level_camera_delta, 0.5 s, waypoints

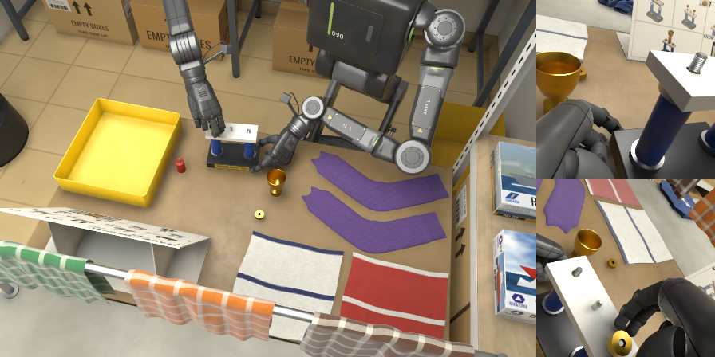R -139 1021 825, 0 100 0, 43 0 -90, 30, tips 15 24 124, 24 69 125, 7 69 125, -10 40 66, -21 39 60. L -25 1156 813, -76 64 8, 10 0 99, 50, tips 16 -3 125, 16 -91 125, 6 -45 62, -10 -43 56, -22 -42 51. Base. Camera 1173, 1 84 54, 100 -1 0

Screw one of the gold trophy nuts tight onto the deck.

R501500500500416499501t500500501i500500500m500500500r500501500l500500500 L500500500500501500485t501466496i503536496m500500500r499500500l501501501
